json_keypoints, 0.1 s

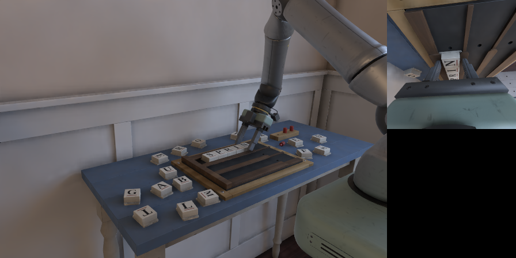R 533 -67 838, 0 50 -87, -100 0 0, 54. Base. Camera -154 639 1212, 78 -55 -31, -57 -82 1
{"arm": {"points": [532.6, -127.1, 941.9, 569.4, -66.8, 838.1, 495.6, -67.1, 838.0]}, "base": [0.0, 0.0, 0.000]}

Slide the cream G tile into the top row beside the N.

{"arm": {"points": [532.6, -127.2, 948.9, 569.4, -66.8, 845.2, 495.6, -67.1, 845.0]}, "base": [0.0, 0.1, 0.000]}
